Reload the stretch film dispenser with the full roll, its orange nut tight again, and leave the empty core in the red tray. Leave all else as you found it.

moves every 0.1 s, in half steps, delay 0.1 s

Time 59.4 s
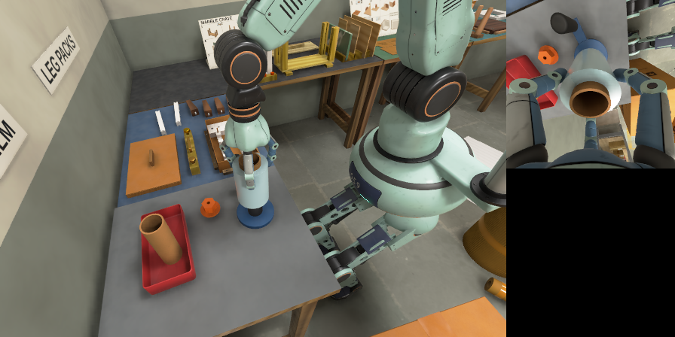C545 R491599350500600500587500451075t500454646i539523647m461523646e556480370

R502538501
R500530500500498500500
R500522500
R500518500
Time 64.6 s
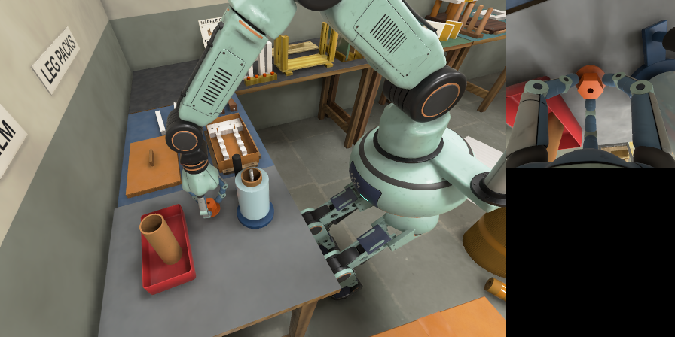C545 R459631352500600500590500455039t500471646i524514646m477513647e520507364

Rt500504500i497498500m504498500
Rt500504500i497498500m504498500
Rt500504500i497498500m504498500
Rt500499500i497498500m500499500
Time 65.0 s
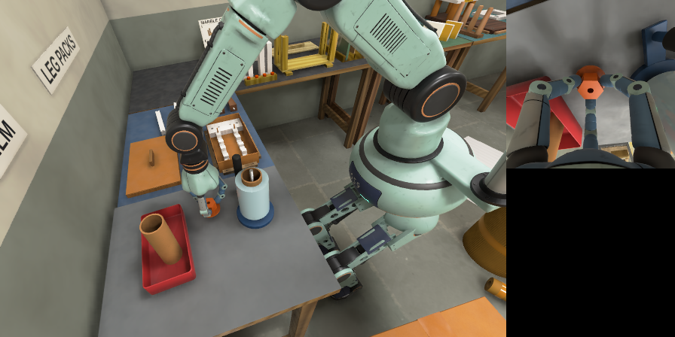C545 R459631352500600500590500455032t500475646i522512646m480512647e520507364

Rt500504498i495497498m506496497
Rt500511495i486492493m515491492
Rt500519492i479488488m523487487
Rt500519491i478488487m524487486
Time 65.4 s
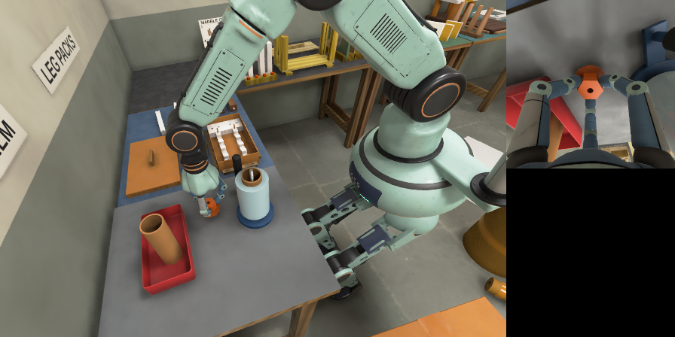C545 R459631352500600500590500455029t500476646i520511646m481510646e520507364

R500498500t500518492
R500488500m522487487
R500472500
R502448501
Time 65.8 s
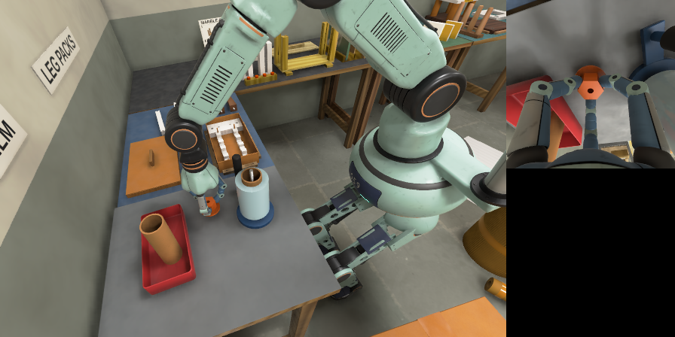C545 R459629352500600500590500455028t500477646i520511645m482511646e520506364

R504426501
R506408500500498500500
R509400499500494500500
R518400498500490500500
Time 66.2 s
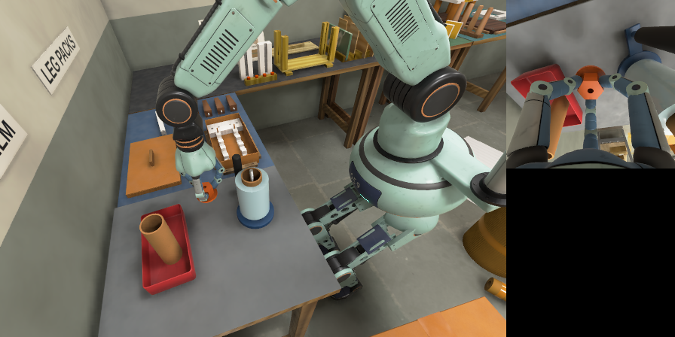C545 R460614352500600500590500456028t500477646i520511645m482511646e528498365

R527402497500486500500
R542410496501480498500
R556420497501472498500
R576438495500462500500
